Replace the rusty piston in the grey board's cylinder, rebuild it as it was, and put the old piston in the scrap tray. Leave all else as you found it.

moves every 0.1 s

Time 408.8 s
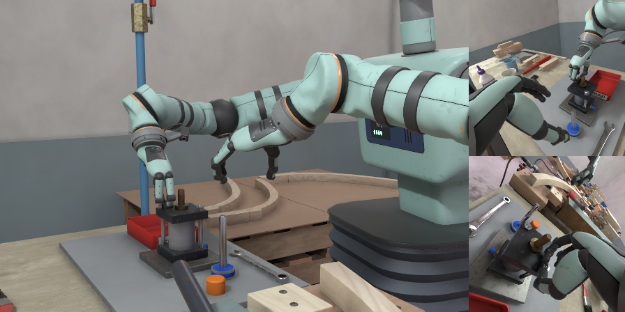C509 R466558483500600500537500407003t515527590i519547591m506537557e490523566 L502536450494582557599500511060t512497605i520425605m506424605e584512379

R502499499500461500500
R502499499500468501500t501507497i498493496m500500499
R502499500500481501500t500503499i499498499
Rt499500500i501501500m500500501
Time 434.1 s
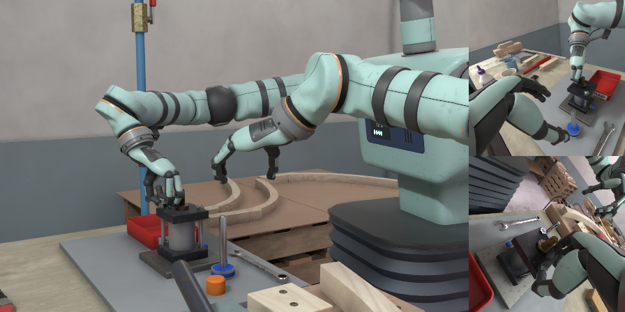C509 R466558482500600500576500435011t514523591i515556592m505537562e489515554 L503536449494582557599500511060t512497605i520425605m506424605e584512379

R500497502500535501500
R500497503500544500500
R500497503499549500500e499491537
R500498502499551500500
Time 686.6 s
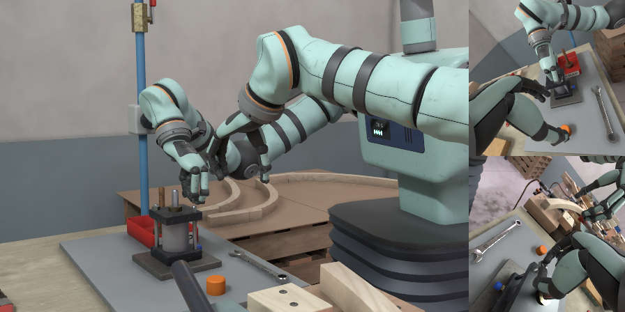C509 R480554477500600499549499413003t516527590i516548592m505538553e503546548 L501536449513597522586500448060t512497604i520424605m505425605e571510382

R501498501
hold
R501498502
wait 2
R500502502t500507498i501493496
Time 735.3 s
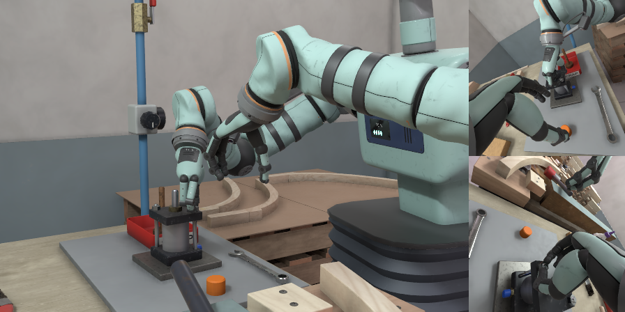C509 R479558477500600501482501402004t514526590i516548592m505536558e500546562 L501536449513597522586500448060t512497604i520424605m505425605e571510382

R501499502500538500500
R502499501499532500500t501506497i501492496
R502499501499519500500t500502499i500497499m500500501
R502499500500506500500t500499500i500501500
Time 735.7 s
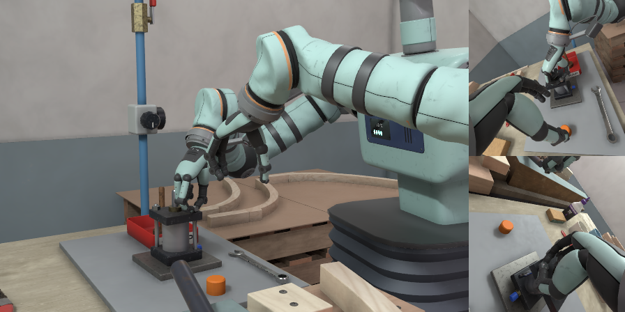C509 R479558477500600500447500415003t514526590i516548592m506536557e501548563 L501536449513597522586500448060t512497604i520424605m505425605e571510382

Rt500498500i500502499
Rt500497500
Rt500497500i500503500
Rt500496500i500504500
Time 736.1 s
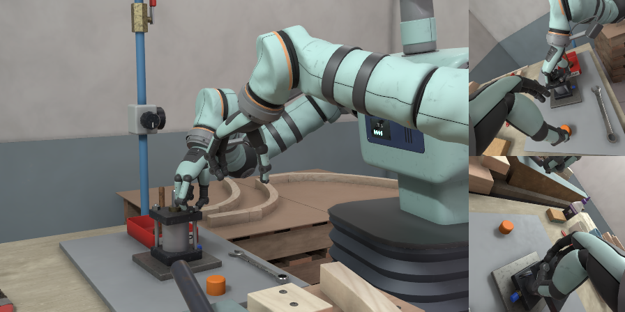C509 R480558477500600500446500416008t514523590i516551592m505536558e501547562 L501536449513597522586500448060t512497604i520424605m505425605e571510382

hold
Rt500499500i499504500m500500502
Rt500502500m500500503
R501498502500498500500i498502500m500500504
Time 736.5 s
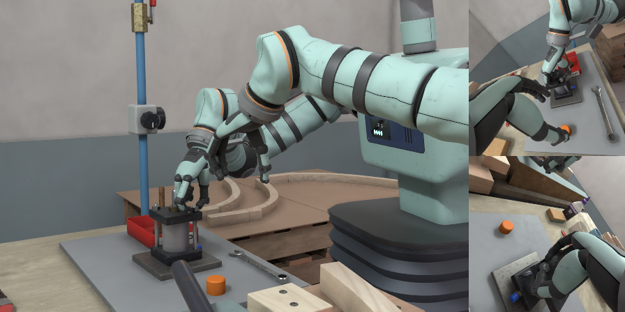C509 R480558477500600500447500415011t514522590i515555592m505536560e501547562 L501536449513597522586500448060t512497604i520424605m505425605e571510382

R501497501500487500500t501502500i499501500
R501497500500474500500e499498501
R501497500500464500500
R501497501499460500500
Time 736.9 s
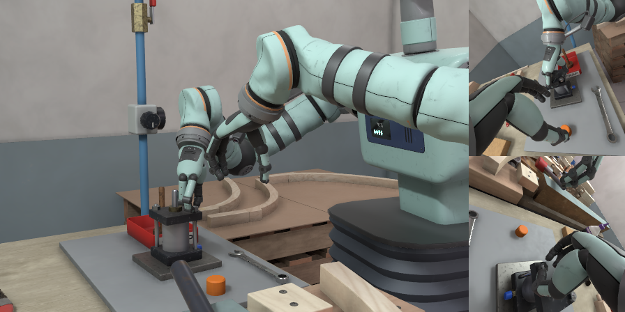C509 R480557477500600501486501401011t515523590i515556592m505536562e500546563 L501536449513597522586500448060t512497604i520424605m505425605e571510382

R501498501499458500500e496492489
R501499500500458500500
R502500500500462500500
R502500500499468500500
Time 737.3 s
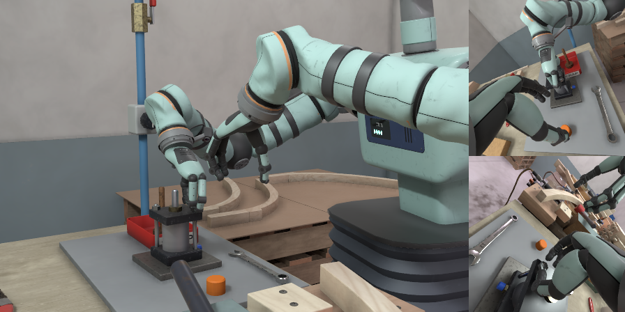C509 R480558477500600500539500408011t515523590i515556592m505536562e498541557 L501536449513597522586500448060t512497604i520424605m505425605e571510382

R502500501499481501500
hold
R501498502
hold
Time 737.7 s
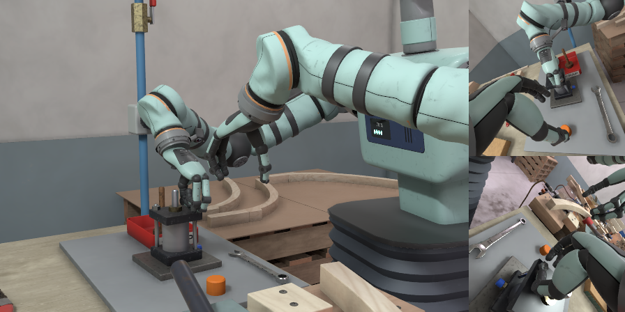C509 R480558477499600500554500416011t515523590i515556592m505536562e498539555 L501536449513597522586500448060t512497604i520424605m505425605e571510382

Rt500502500i500497500
R500499501500503499500t500505500i500495500
R500498501500506499500
R501498501501505500500t500501500i501495500
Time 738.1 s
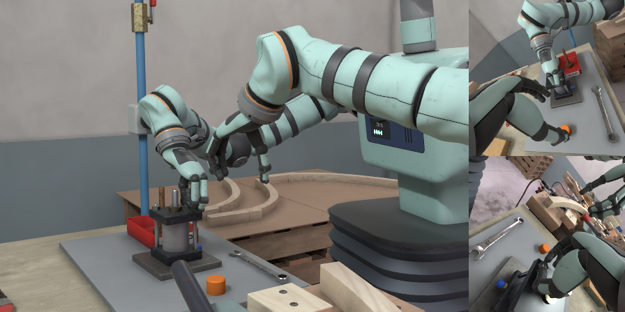C509 R480558477500600500550500413006t515525591i515552592m505536562e498540556 L501536449513597522586500448060t512497604i520424605m505425605e571510382

Rt500498500i501495500
Ri501495500
Rt500499500i500499500
Rt500504499i500497498
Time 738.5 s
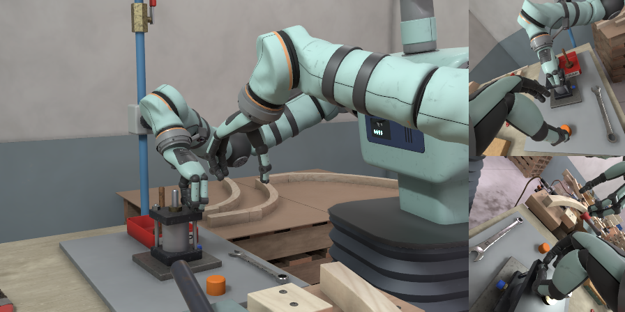C509 R480558476500600501548501412006t514524591i516548592m505536562e497540556 L501536448513597522586500448060t512497604i520424605m505425605e571510382

R500499502499503500500t501508497i501495496m500500498
R500499502499513500500t501510496i501492495m500500497e503509505
R500498502500525500500
R500499502501534500500t501509496i502491495m500500497
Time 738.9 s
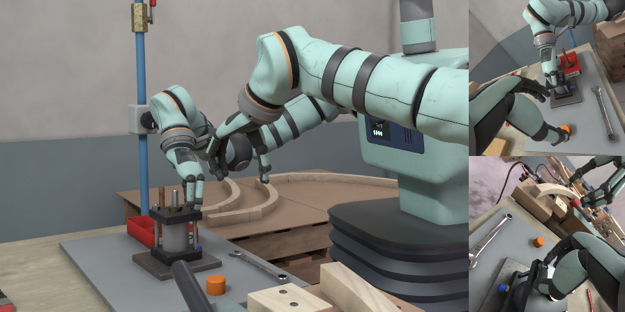C509 R480558477500600500530500405003t515526590i515548591m506536560e498543559 L501536449513597522586500448060t512497604i520424605m505425605e571510382

R501499502500538501500m500500497e506511513
R501499502500539500500
R501499502500539500500m500500497e504507505
R502499502500536500500
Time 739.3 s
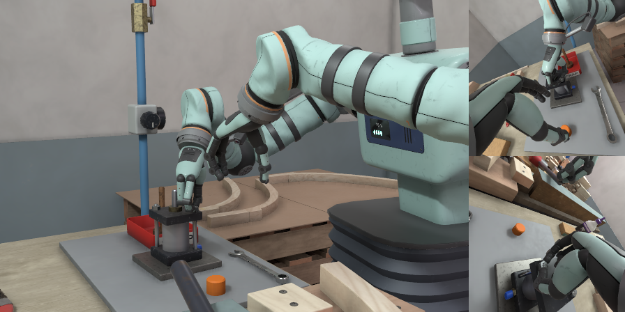C509 R479558477500600500466500406003t514526590i517548592m506536556e500546563 L501536449513597522586500448060t512497604i520424605m505425605e571510382

R502499501500530500500t501507497i501493496
R502499501500518500500t500502499i500497499m500500501
Rt500499500i500501500
R502499500t500498500
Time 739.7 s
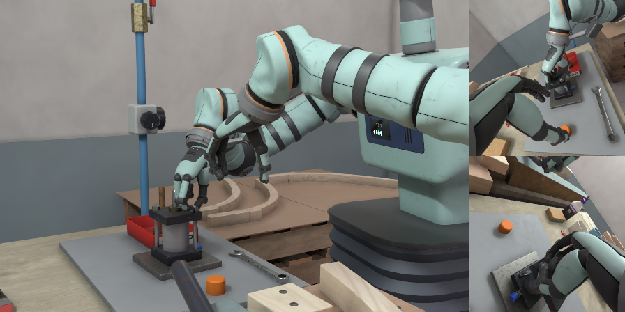C509 R480558477500600500446500416004t514526590i517548592m506536556e501546563 L501536449513597522586500448060t512497604i520424605m505425605e571510382

Rt500497500i500502500m500500501
Rt500497500i499503500
Rt500495500i500504500
Rt500497500i499505500m500500501
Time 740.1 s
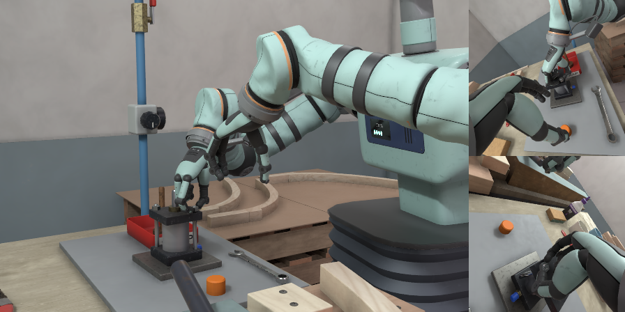C509 R480558477500600500446500416011t514521590i516552592m506536557e501546563 L501536449513597522586500448060t512497604i520424605m505425605e571510382

Rt501500500i499504500m500500503
Rt501502500m500500504
R501498501500498500500m500500504
R501497501500487500500
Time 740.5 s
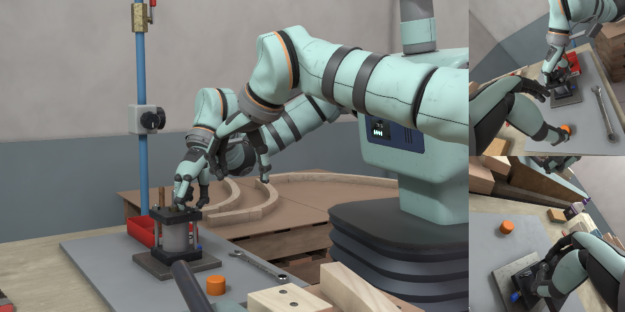C509 R480558477501600500450501414011t515522590i515555592m506536561e501546563 L501536449513597522586500448060t512497604i520424605m505425605e571510382

R501497501500474500500t500501500
R501497501500464500500i499501499e499497499
R501497500499459500500m500500501
R501498500499458500500
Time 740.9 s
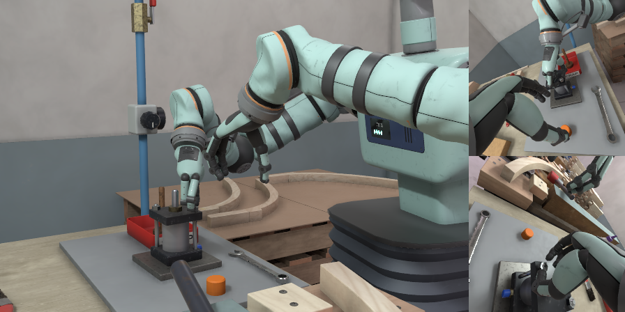C509 R480557477500600500502500400011t515523590i514556591m506536562e500544563 L501536449513597522586500448060t512497604i520424605m505425605e571510382

R501499500499459500500t500503500i500497500e495490484
R501500500499462500500t500505500i501496500
R502500500500468500500i501496500
R502499501500481501500t500498500i501496500
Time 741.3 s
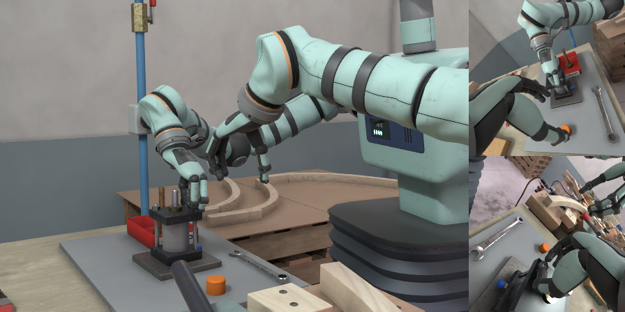C509 R480558477500600500552500414006t515526590i515552591m506536562e497539556 L501536449513597522586500448060t512497604i520424605m505425605e571510382

Ri500496500
Ri500496501
R501498501500503500500i500496500
R500499501500514500500i501495500
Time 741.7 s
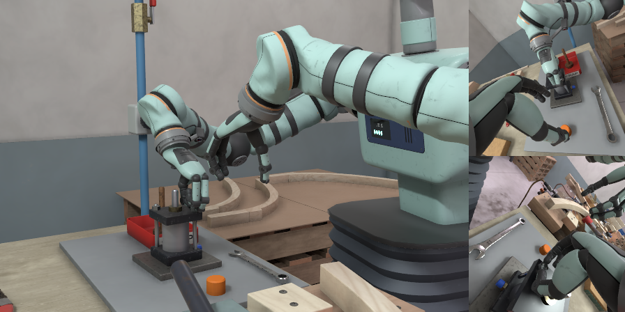C509 R480558477500600500550500413006t515523590i515548592m506536562e497539556 L501536448513597522586500448060t512497604i520424605m505425605e571510382

R500499502500526500500i500499500e504512512
R500499502500536500500t500503499i500498498m500500499
R499499502500541500500t501507498i501495496m500500498
R500498502500542500500t501510497i502491495m500500497e505509512
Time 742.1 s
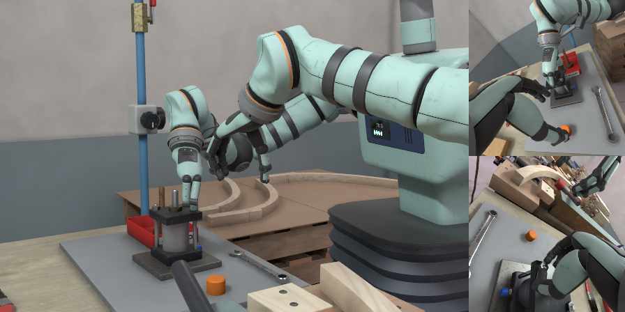C509 R480558477500600501497501400005t515525590i516548591m506536561e499544562 L501536449513597522586500448060t512497604i520424605m505425605e571510382

R500499502500541500500t501508497m500500497
R501499502500538500500t501508497m500500497
R501499502500532500500t500506497i500492496e503504497
R501499501500519500500t501502499i500497498m500500501
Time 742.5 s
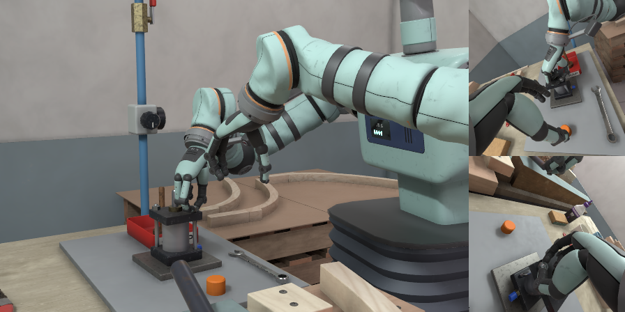C509 R479558477500600500448500415004t514525590i517548592m506536558e500546564 L501536449513597522586500448060t512497604i520424605m505425605e571510382

Rt500499500i499500500
Rt500498500i500501500
Rt500497500i500502499
Rt500497500i500503499
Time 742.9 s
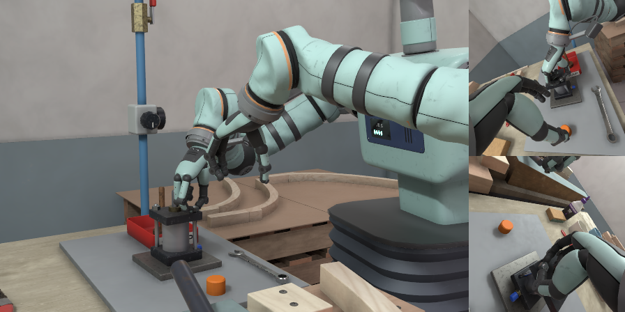C509 R479558477500600500446500416007t514523590i517549592m506536560e500546563 L501536449513597522586500448060t512497604i520424605m505425605e571510382

Rt500496500i500504500
hold
R502498501499498500500t500500499i499505500m500500501
R502498501500486500500t500503500i498503500m500500502
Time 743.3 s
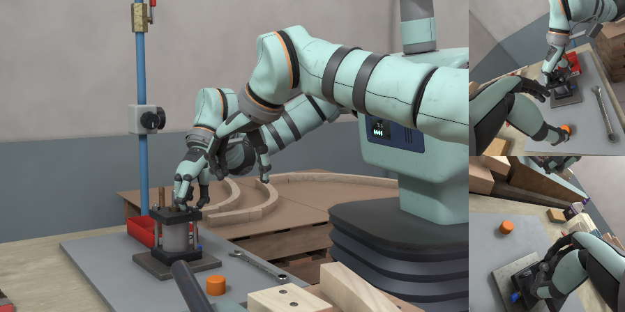C509 R480558477500600500447500415012t514520590i516553592m506536560e500546563 L501536449513597522586500448060t512497604i520424605m505425605e571510382

R501497501500473500500
R500497500500465500500i499501500m500500502
R501497500499460500500e497494494
R502498500499458500500
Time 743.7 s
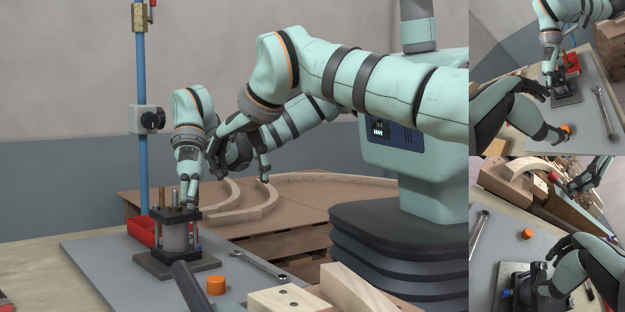C509 R480557477500600500502500400010t514523590i515556592m506536562e499544563 L501536449513597522586500448060t512497604i520424605m505425605e571510382

R502499500500459500500
R501500500500462500500e495490480
R501500501499468500500
R502499501499481500500
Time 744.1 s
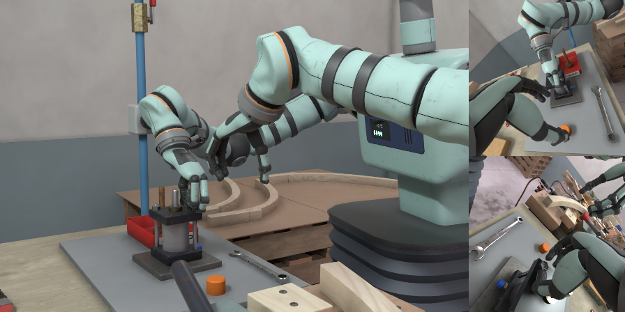C509 R480558477500600500549500413011t514523590i515556592m506536562e497540556 L501536449513597522586500448060t512497604i520424605m505425605e571510382

hold
hold
hold
R501499501501489500500t501502500i500497500
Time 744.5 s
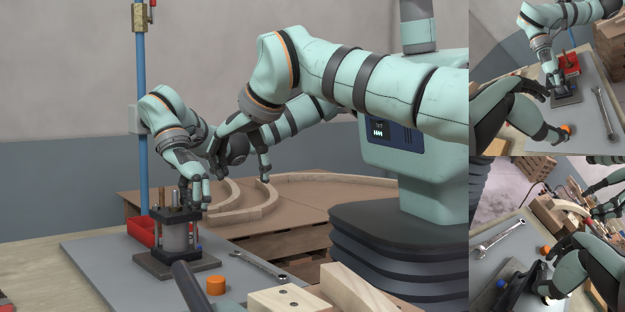C509 R480558477500600500555500417010t514523590i515556592m506536562e497539556 L501536449513597522586500448060t512497604i520424605m505425605e571510382

R501499500501479501500t500504500i500495500
R501499500500484501500i500495500
Rt500499500i501495500
Ri501495500
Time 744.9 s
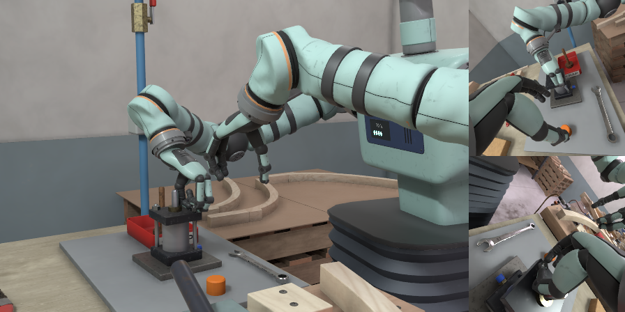C509 R480558477499600500570501429006t514524591i515550592m506536562e496535552 L501536449513597522586500448060t512497604i520424605m505425605e571510382

Ri501495500
Ri500495500
R500499501500503500500t500502499i500498499
R500499502500517500500t501505498i501496497m500500498
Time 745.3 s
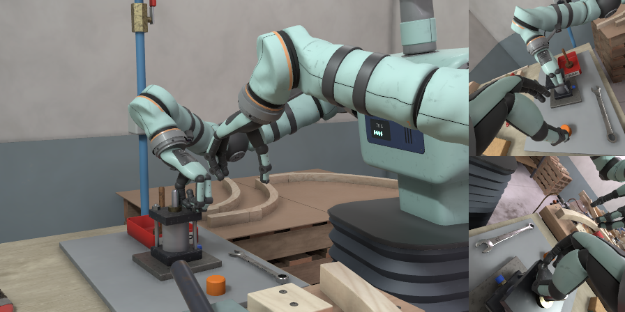C509 R480558476499600501566501425005t514524590i515547592m506536562e496536552 L501536448513597522586500448060t512497604i520424605m505425605e571510382

R499499502500532500500t501508497i502494495m500500497
R499498502500542500500t501508497i502493496e507518522
R500498503500547500500t501508497i501492495m500500497
R501498502500549500500t501509496i500490495m500500497e506513518
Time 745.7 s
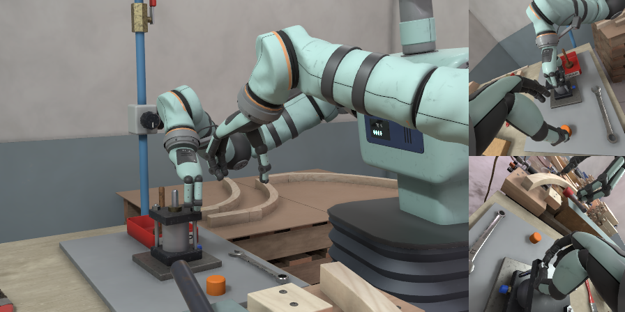C509 R480558477500600502507502400003t514526590i517547592m506536559e498542561 L501536449513597522586500448060t512497604i520424605m505425605e571510382

R501498502499549500500
R501498501499545500500m500500497
R501498501500538500500t502507497i497492495m500500498e502502497
R501498501500523501500t502502499i497497498m500500501
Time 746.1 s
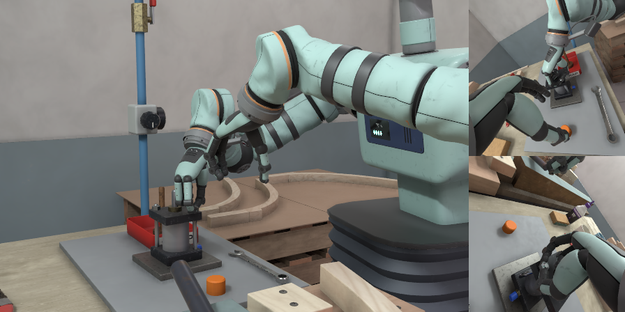C509 R479558477501600500448500414002t513526590i519545592m506536556e499545564 L501536449513597522586500448060t512497604i520424605m505425605e571510382

Rt501499500i499501500
Rt500498500i501502500
R501498501t501498500i501502500
Rt500497499i501502499
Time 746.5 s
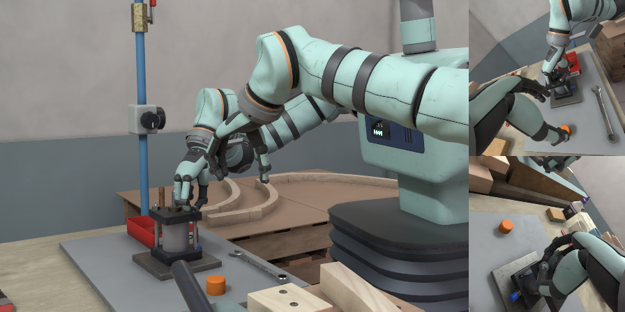C509 R480558477500600500446500416005t513524591i519548592m506536558e500545564 L501536449513597522586500448060t512497604i520424605m505425605e571510382

Rt500495501i500508500m500500501
Rt501496500i498508500m500500503
Rt501499500i497506500m500500504
Rt501503500i497502500
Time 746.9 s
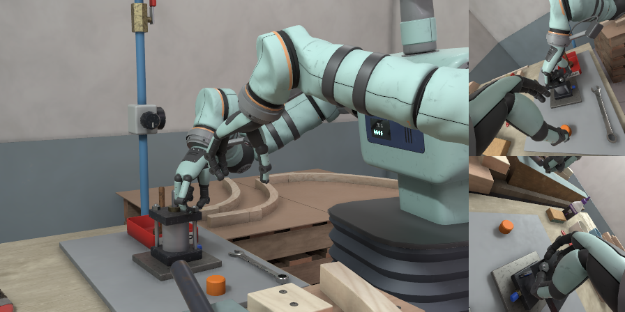C509 R480558477500600500446500416013t514520591i517556592m506536561e500545564 L501536449513597522586500448060t512497604i520424605m505425605e571510382

R501499501500498500500i497500500
R501498500500487500500i498500500
R501497500500474500500
R501496501500464500500i499500500m500500501
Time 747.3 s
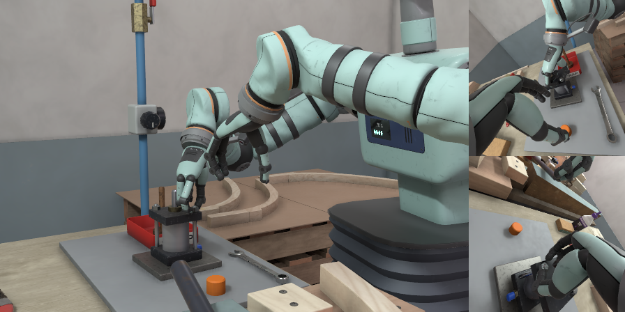C509 R480558477500600501464501407011t514523591i515556592m506536562e499544565 L501536449513597522586500448060t512497604i520424605m505425605e571510382

R501496501500460499500e497495494
R501498500499458499500e498495487
R501500500499458500500t500502500i500497500
R502500500499462501500t501504500i501495500
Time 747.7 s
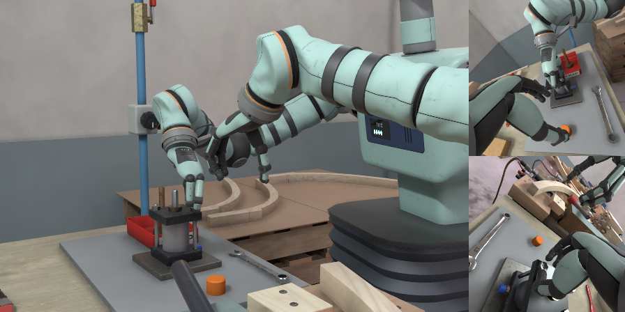C509 R480558477500600501526501403010t514524591i514555592m506536563e497541561 L501536449513597522586500448060t512497604i520424605m505425605e571510382

R502500500499468500500i501495500
R501499501500481500500t500499500i501495500
R501499501t500498499i501495500
Ri500495500
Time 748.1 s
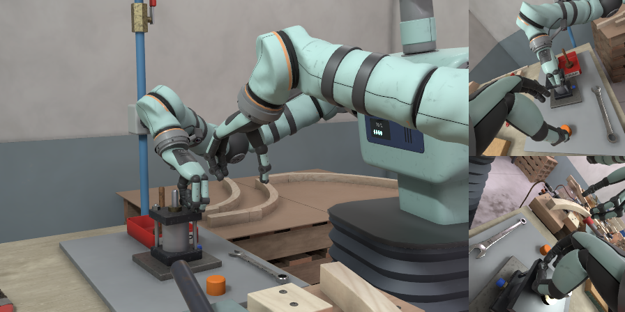C509 R480558477500600500554500416006t515524591i516549592m506536563e496537556 L501536449513597522586500448060t512497604i520424605m505425605e571510382

R501498501500503500500t500500499i500499500
R501498501500514500500t500504499i500497498m500500499
R500499502500527501500t500506498i501496497m500500497e504512513
R500499502500535500500
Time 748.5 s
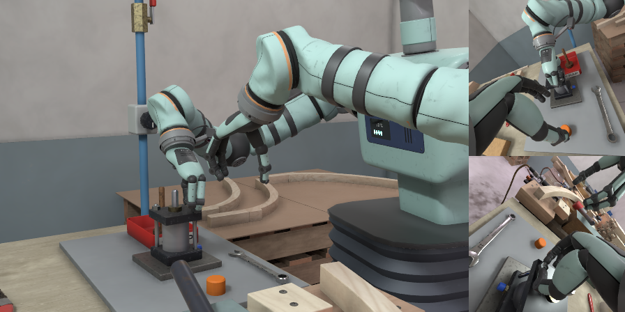C509 R480558477500600501528501404004t514525590i516548592m506536561e497540559 L501536449513597522586500448060t512497604i520424605m505425605e571510382

R500499502500540500500m500500497
R500499502500542500500t501505498i501495497m500500497e504508512
R501499502500541500500t501506498i501494497
R501499501500538500500t501506497i501493496m500500497
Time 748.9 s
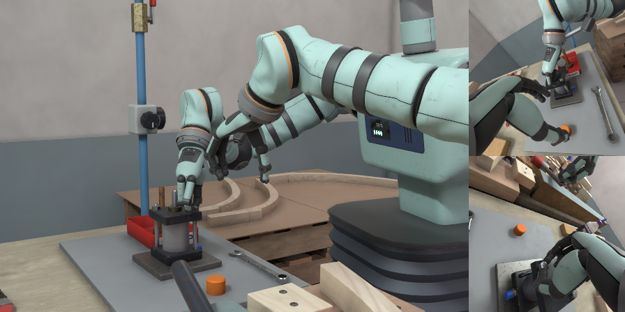C509 R479558477500600501467501406004t514526590i516548592m506536558e498543565 L501536449513597522586500448060t512497604i520424605m505425605e571510382

R501499501500532500500t501505498i501494497e502503496
R502498501500519500500t500502499i500498499m500500501
Rt500499500i500501500
Rt500498500i500502500
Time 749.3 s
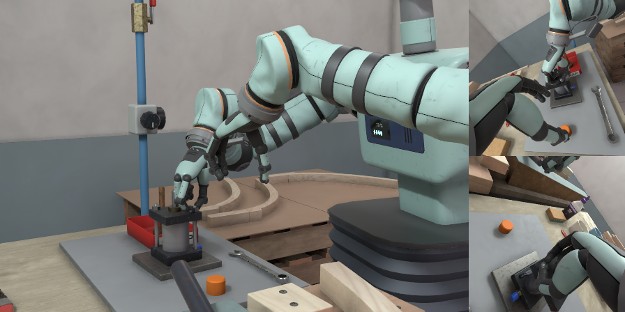C509 R480558477501600500446500416005t514525590i515549592m506536558e499544565 L501536449513597522586500448060t512497604i520424605m505425605e571510382

R501499500t500497500i500502500
Rt500497500i500503500
Rt500496500i500504500
hold
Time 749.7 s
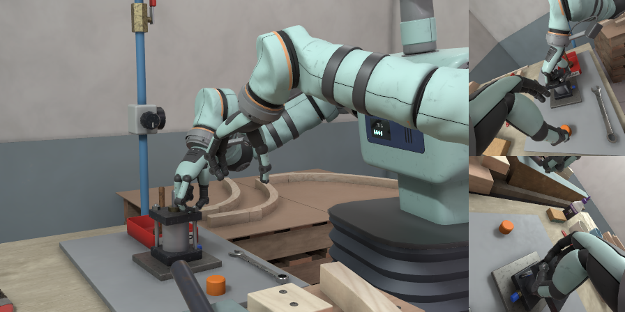C509 R480558477501600500446501416011t514521590i515552592m506536558e499544564 L501536449513597522586500448060t512497604i520424605m505425605e571510382

Rt500499500i499504500m500500502
Rt500502500m500500503
R501498501500498501500m500500503
R501498501500487500500t501502500m500500502
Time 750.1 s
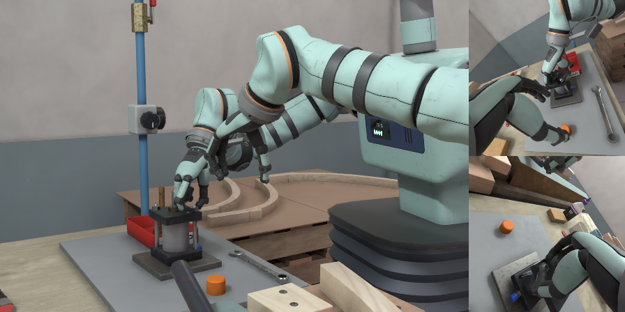C509 R480558477500600501450501414011t514522590i514556592m506536561e499544564 L501536449513597522586500448060t512497604i520424605m505425605e571510382

R501497501500474500500m500500502
R501496501500464500500
R501497500500460500500e498496494
R501498500499458500500
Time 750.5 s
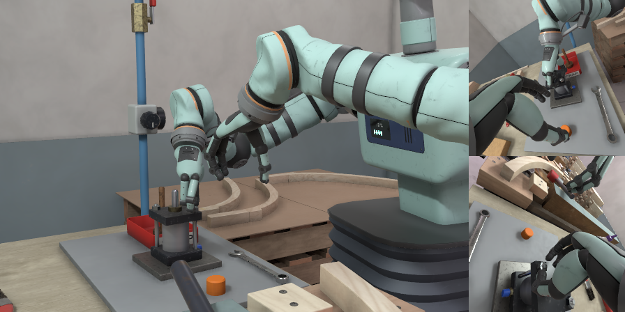C509 R480557477500600501494501400011t515523590i514556592m506536562e498542564 L501536449513597522586500448060t512497604i520424605m505425605e571510382

R502500500499458500500
R502500500499462500500
R502500500500468500500
R501499501500481500500
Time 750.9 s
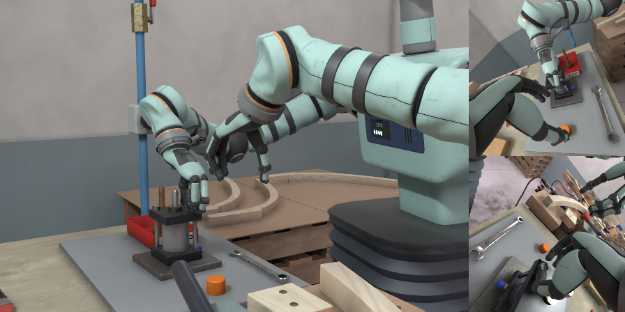C509 R480558476500600500552500414011t515523590i514556592m506536562e496537558 L501536449513597522586500448060t512497604i520424605m505425605e571510382

hold
hold
R501498502500493501500t500503500i500497499
R501499502500486501500t500505500i501494499
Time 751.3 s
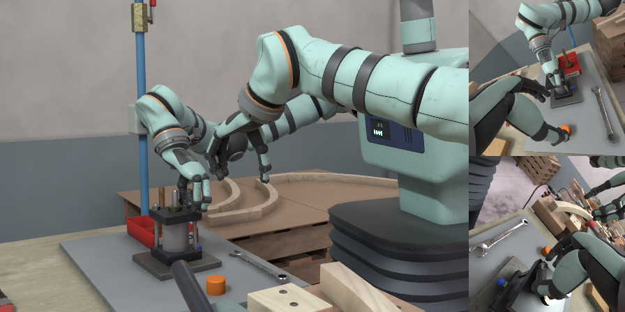C509 R480558477500600500560500420009t515524590i515554592m506536562e496536556 L501536449513597522586500448060t512497604i520424605m505425605e571510382

R500499501500490500500i501495500
R500499501500496500500i501495500
R501499501t500497500i501495500
R502498501500501500500
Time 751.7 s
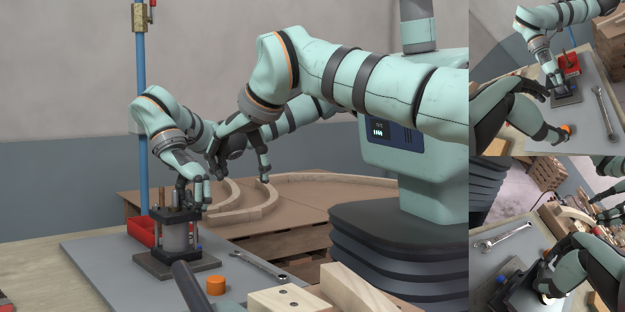C509 R480558477500600500565500424005t515525591i516549592m506536562e495535554 L501536449513597522586500448060t512497604i520424605m505425605e571510382

Rt500501499i500498499m500500499
R501499501500503500500t500506498i500495497m500500498
R500499501500515500500t501510496i501493495m500500497e503510507
R500498502500529500500
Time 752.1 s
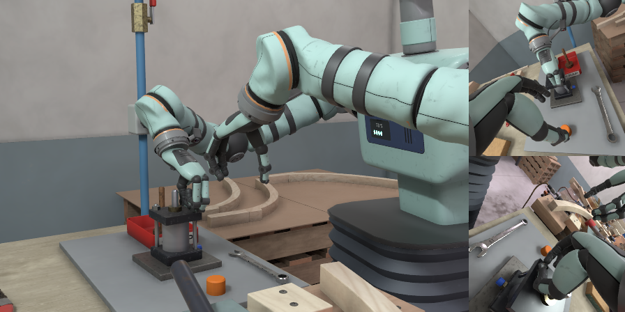C509 R480558477500600501551501414003t514526590i515548591m506536560e496537556 L501536448513597522586500448060t512497604i520424605m505425605e571510382

R500498502500539500500t501509496i502492495m500500497
R500498502500544501500e506512521
R500498502500547501500m500500497
R501499502500546500500i501491495e504507511
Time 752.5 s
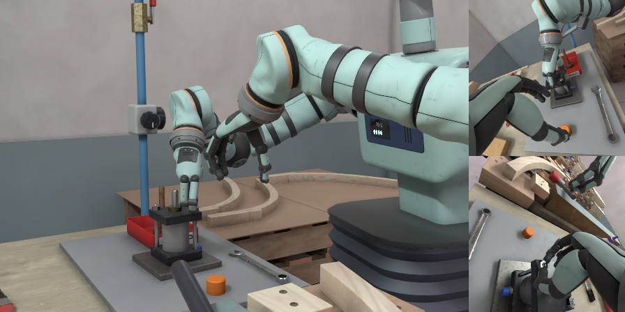C509 R479558477500600501487501401003t514527590i517548591m506536557e498541565 L501536449513597522586500448060t512497604i520424605m505425605e571510382

R502499502499542500500
R501498501499535500500t501506497i500493496m500500498
R501498500500521500500t501502499i500498499m499500500
Rt500499500i500501500m500500501
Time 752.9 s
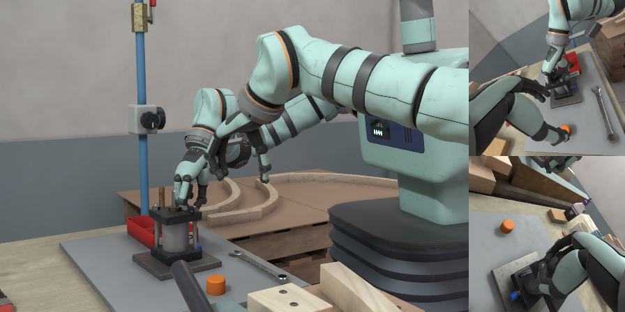C509 R479558477500600500448500415003t514526590i517548592m505536556e498542566 L501536449513597522586500448060t512497604i520424605m505425605e571510382

Rt500499500i500502500
Rt500498500i500503500
Rt500497500i500503500
Rt500496500i500504500
